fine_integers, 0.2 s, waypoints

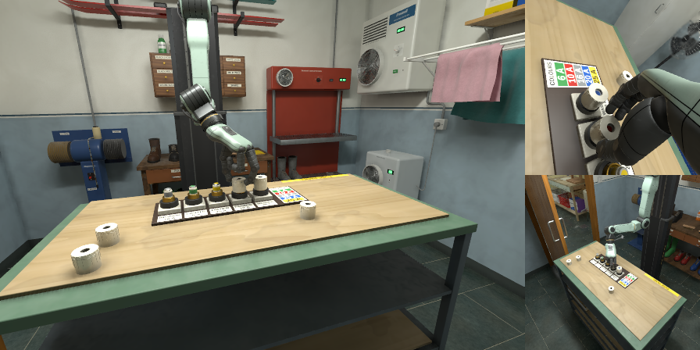R 534 40 91, 1 0 -100, 69 72 1, 47, tips 20 23 148, 30 89 150, 8 89 150, -13 49 80. Base. Camera 1236 -121 300, -91 31 -27, 32 95 -2
53381,4043,9093,11640,29086,39,4678,1961,2316,14846,3045,8915,15009,832,8894,14967,-1337,4874,7986,0,0,0

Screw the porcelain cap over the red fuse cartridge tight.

53486,3961,9085,7364,30532,-15,4701,1979,2330,14847,3043,8922,15006,833,8880,14966,-1340,4892,7950,-9,0,-1
